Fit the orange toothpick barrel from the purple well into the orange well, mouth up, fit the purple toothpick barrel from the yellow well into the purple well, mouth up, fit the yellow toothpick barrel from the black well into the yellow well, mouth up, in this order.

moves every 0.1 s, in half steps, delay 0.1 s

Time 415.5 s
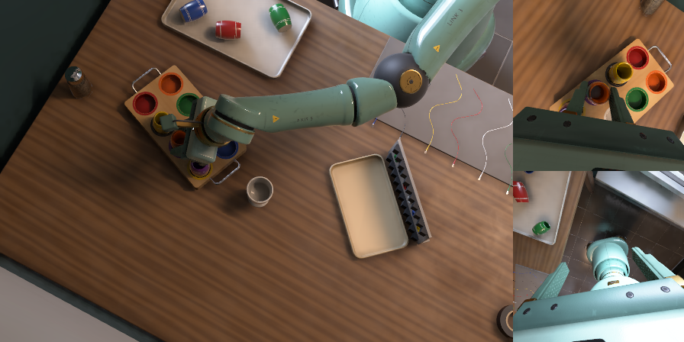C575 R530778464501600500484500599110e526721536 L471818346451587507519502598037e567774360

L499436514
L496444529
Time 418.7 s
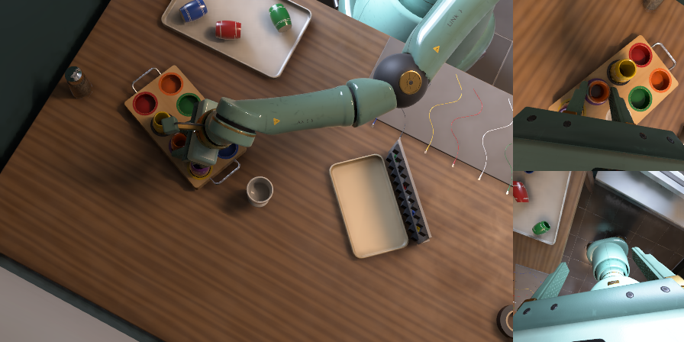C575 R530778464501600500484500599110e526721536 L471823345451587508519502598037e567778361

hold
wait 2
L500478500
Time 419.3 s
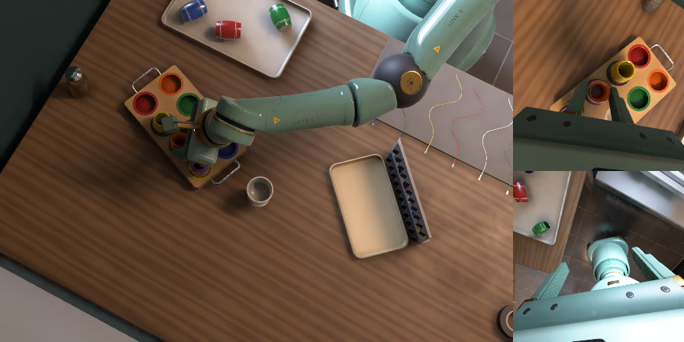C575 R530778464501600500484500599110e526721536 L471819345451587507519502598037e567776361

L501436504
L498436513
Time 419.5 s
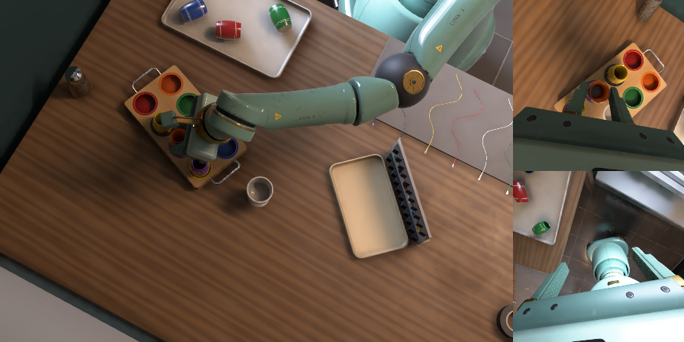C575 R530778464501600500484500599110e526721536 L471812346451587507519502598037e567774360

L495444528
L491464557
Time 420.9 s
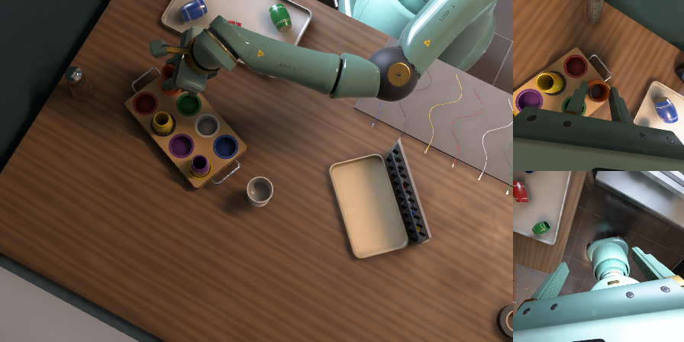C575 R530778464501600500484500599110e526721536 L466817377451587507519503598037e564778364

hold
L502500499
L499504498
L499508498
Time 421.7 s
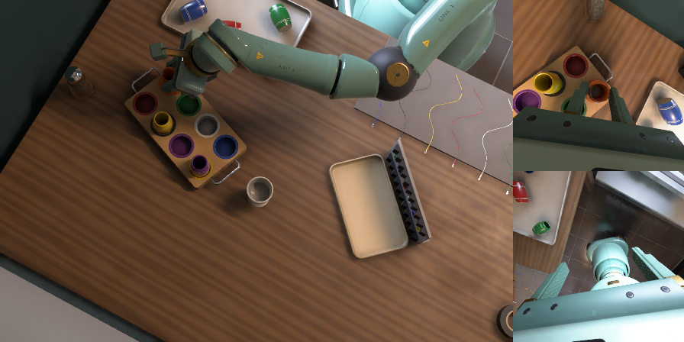C575 R530778464501600500484500599110e526721536 L465819377451587507519502598037e563779365

L502508499
L500508500
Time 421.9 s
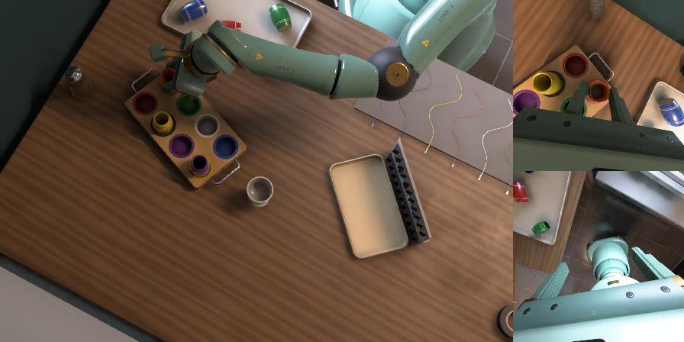C575 R530778464501600500484500599110e526721536 L465820377451587507519503598037e564780365

L501508502
L501508502
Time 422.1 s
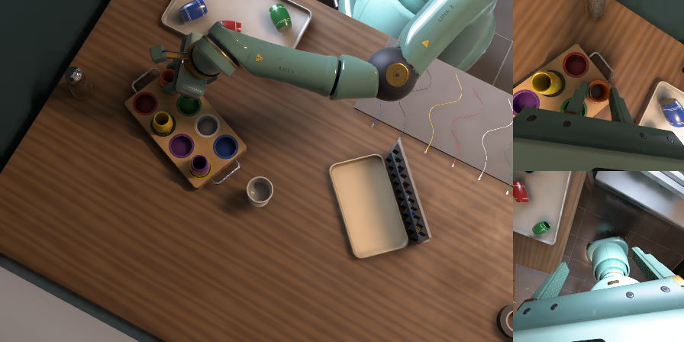C575 R530778464501600500484500599110e526721536 L465821377451587507519503598037e564780365

L503508500
L501506502
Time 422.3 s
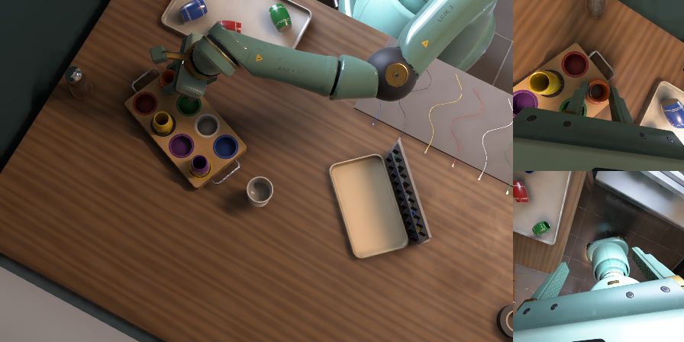C575 R530778464501600500484500599110e526721536 L465822377451587507519503598037e564781365

hold
hold
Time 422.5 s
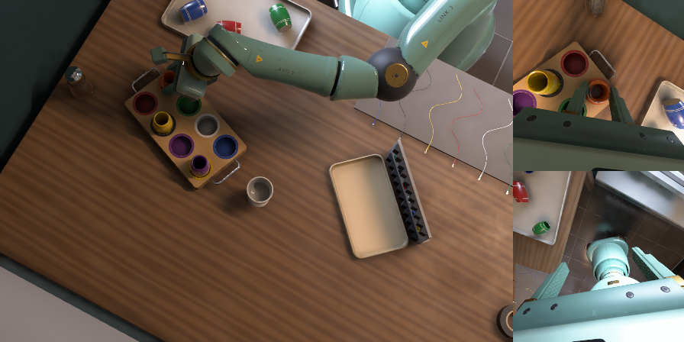C575 R530778464501600500484500599110e526721536 L465823377451587507519503598037e564781365

L500500500500500500515
hold
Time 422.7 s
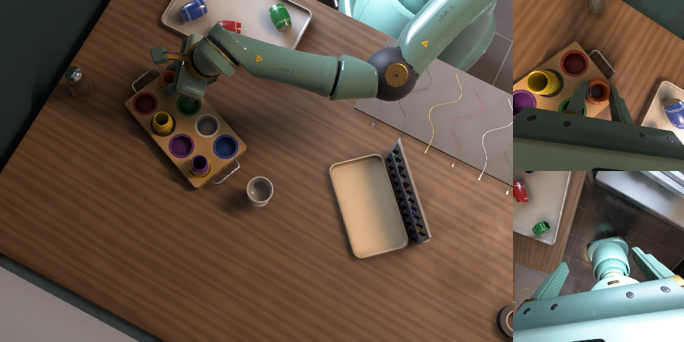C575 R530778464501600500484500599110e526721536 L465823377451587507519503598044e564781365

hold
hold
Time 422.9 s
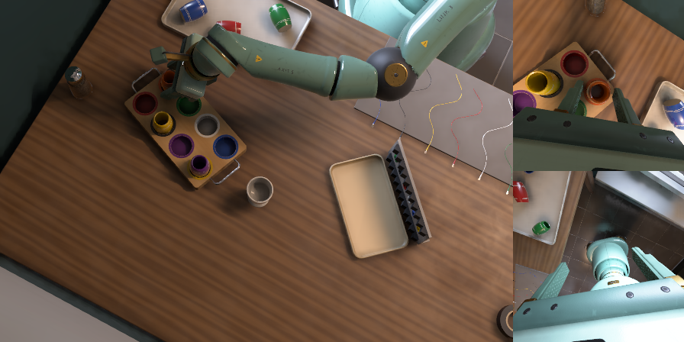C575 R530778464501600500484500599110e526721536 L465823377451587507519503598052e564781365

L503486500
L503466500
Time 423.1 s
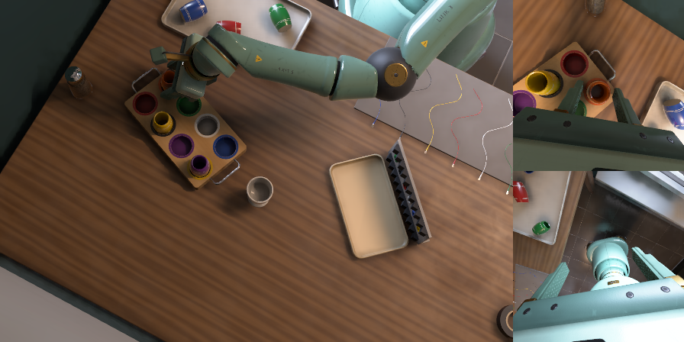C575 R530778464501600500484500599110e526721536 L465822377451587507519503598052e564780365

L505450490
L509448474
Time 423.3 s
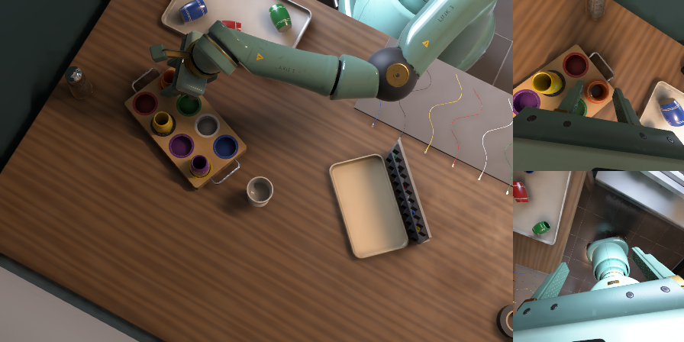C575 R530778464501600500484500599110e526721536 L466817376451587507519503598052e564778364

L519462445
L528484416
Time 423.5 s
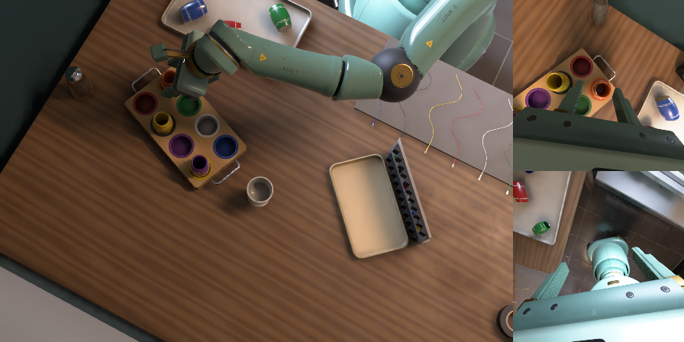C575 R530778464501600500484500599110e526721536 L467813371451587507519503598052e565776362

L533498399
L534502395501500502500
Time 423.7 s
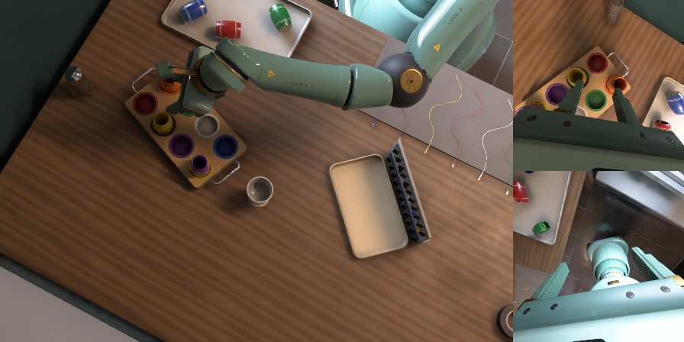C575 R530778464501600500484500599110e526721536 L471813360451587507519502598052e569776359

L534504395
L534504398
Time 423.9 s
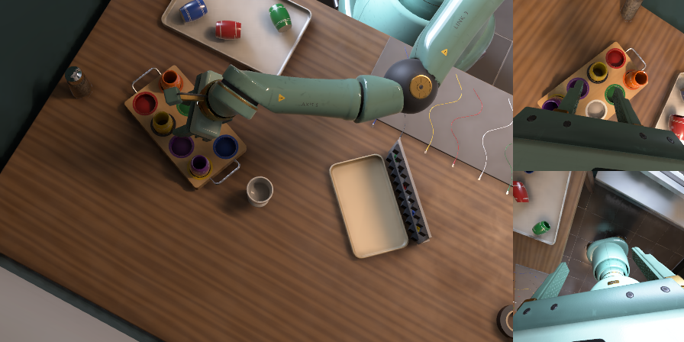C575 R530778464501600500484500599110e526721536 L474813349451587508519502598052e572775357

L529502413
L522502437
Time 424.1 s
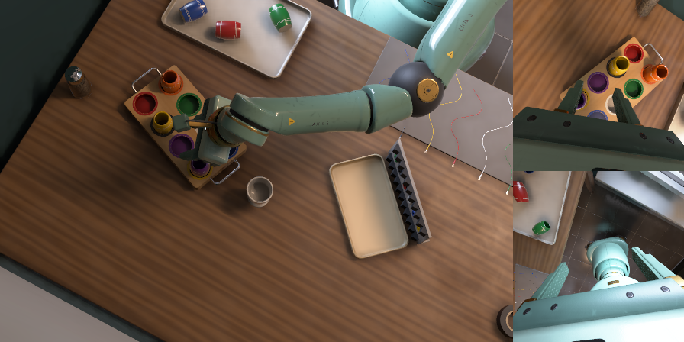C575 R530778464501600500484500599110e526721536 L478814339451587508519502598052e573775356

L513500463
L506498485
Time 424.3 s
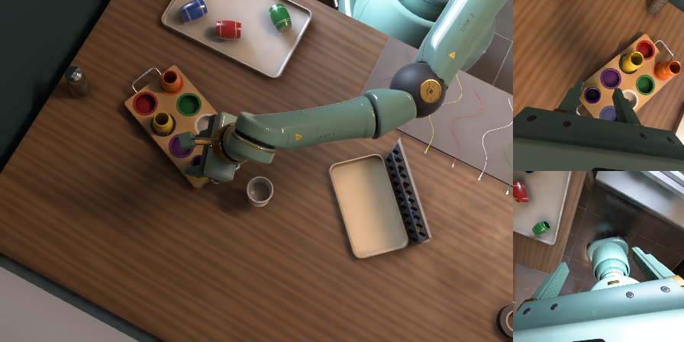C575 R530778464501600500484500599110e526721536 L479814335451587508519502598052e573774356

hold
hold
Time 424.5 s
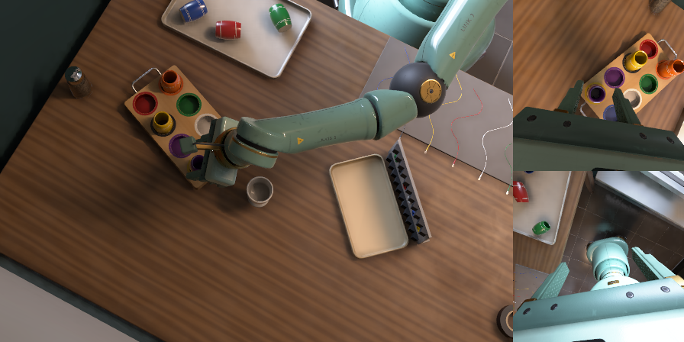C575 R530778464501600500484500599110e526721536 L479814335451587508519502598052e573774356

hold
L506510500
L510522502
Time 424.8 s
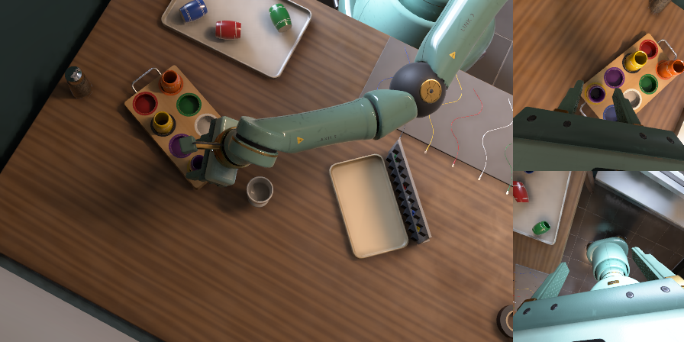C575 R530778464501600500484500599110e526721536 L479814335451587508519502598052e574775356

L507530502
L504530502
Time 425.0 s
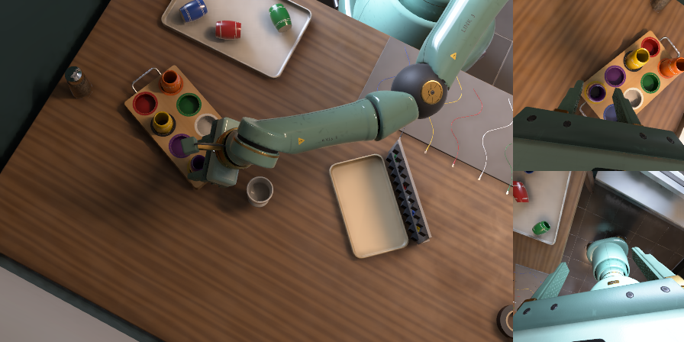C575 R530778464501600500484500599110e526721536 L480817335451587508519502598052e575776355

L501528502
L501524502
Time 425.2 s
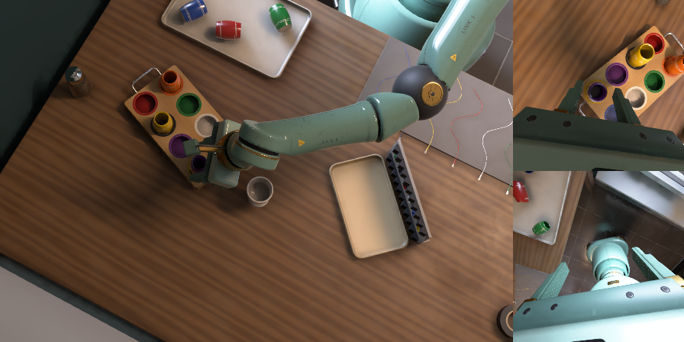C575 R530778464501600500484500599110e526721536 L480820335451587508519502598052e575777356

hold
L500504500
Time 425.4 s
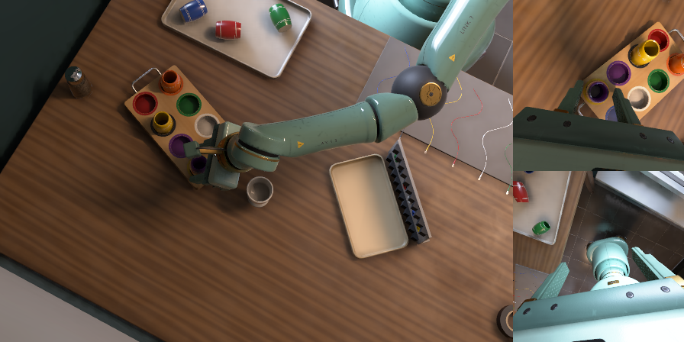C575 R530778464501600500484500599110e526721536 L480823335451587508519502598052e575778356

hold
L501498502500500500460
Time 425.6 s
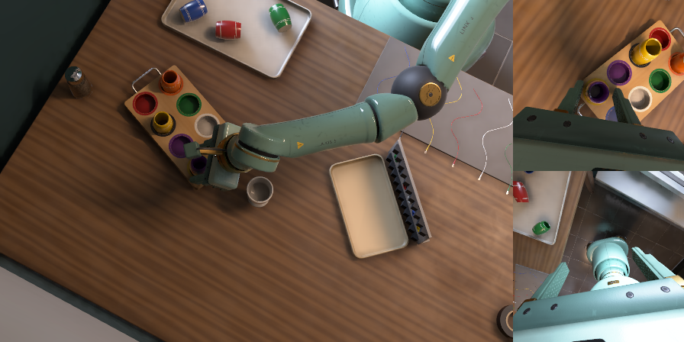C575 R530778464501600500484500599110e526721536 L480823335451587508519502598052e575778356

L501498502500500500460
L503498500500500500460
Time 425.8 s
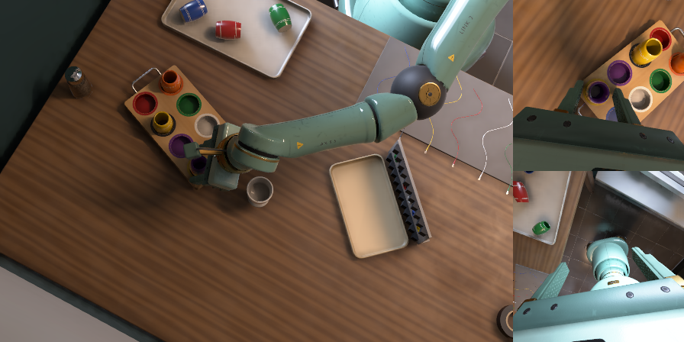C575 R530778464501600500484500599110e526721536 L480823335451587508519502598052e575778356

hold
hold
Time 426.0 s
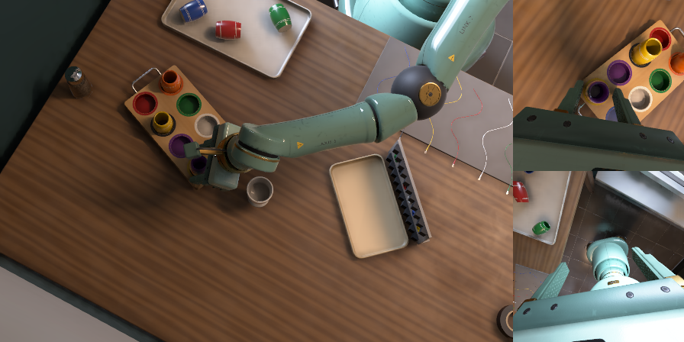C575 R530778464501600500484500599110e526721536 L480823335451587508519502598051e575778356

L500498500500500500462
hold
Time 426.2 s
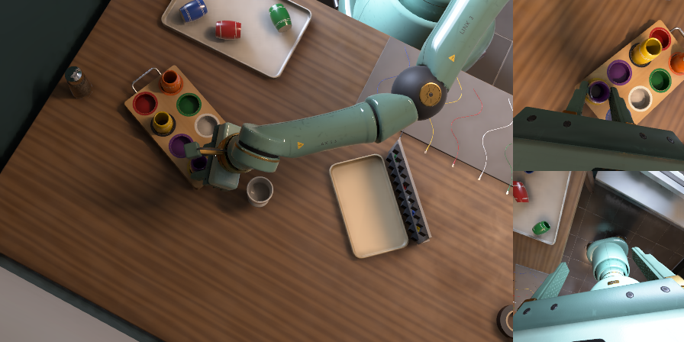C575 R530778464501600500484500599110e526721536 L480823335451587508519502598037e575778356

hold
hold
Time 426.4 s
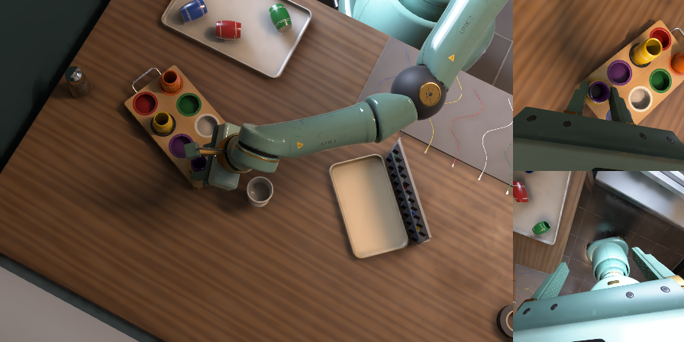C575 R530778464501600500484500599110e526721536 L480823335451587508519502598037e575778356

hold
L501480502
L500460503e500478494
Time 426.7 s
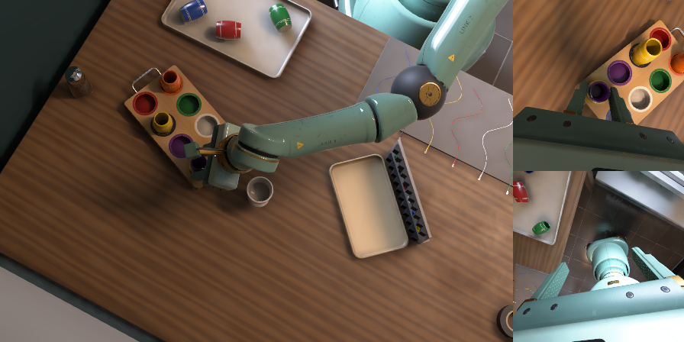C575 R530778464501600500484500599110e526721536 L480823335451587508519502598037e575778356

L491450511
L481452524
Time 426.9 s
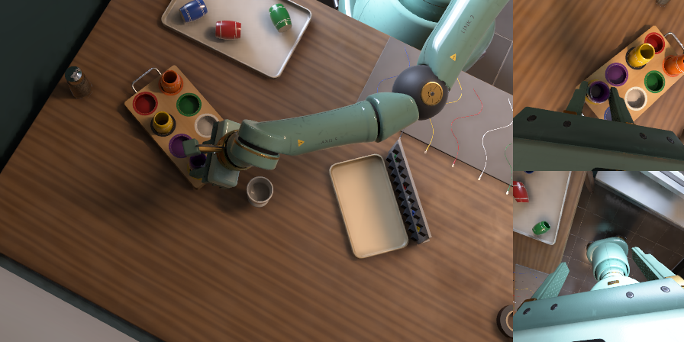C575 R530778464501600500484500599110e526721536 L479816335451587508519502598037e574775355

L467474544
L457496555
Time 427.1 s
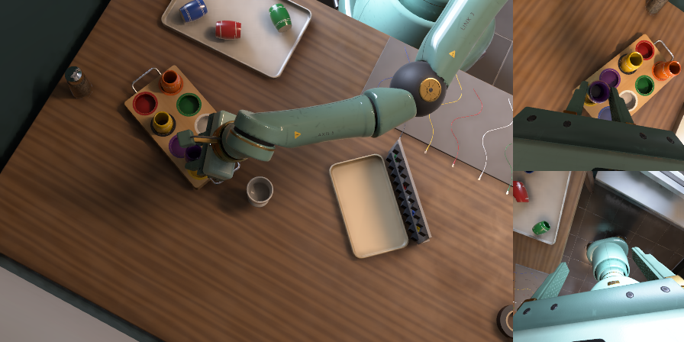C575 R530778464501600500484500599110e526721536 L476813339451587508519502598037e572774357

L467516544
L484524521
